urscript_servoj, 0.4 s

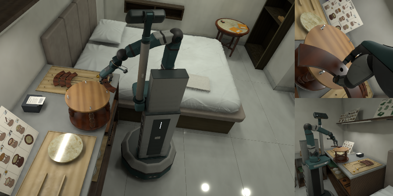R joints -98 -13 128 28 -12, -2 406 1092, 12 4 -99, -30 96 0, 20, tips 15 22 124, 14 71 125, 7 44 63. Torso joints 591. Base. Camera -1088 397 2048, 68 -19 -71, -16 -98 11
servoj([-1.7036, -0.2321, 2.2311, 0.4834, -0.2113])
rq_move(201)
set_thumb([0.015, 0.022, 0.124])
set_index([0.014, 0.071, 0.125])
set_middle([0.007, 0.044, 0.063])
set_torso([0.591])
set_base([0.000, 0.000, 0.0000])

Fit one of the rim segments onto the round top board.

servoj([-1.7451, -0.2388, 2.2345, 0.4904, -0.2043])
rq_move(241)
set_thumb([0.016, 0.052, 0.114])
set_index([0.019, 0.042, 0.115])
set_middle([0.007, 0.045, 0.063])
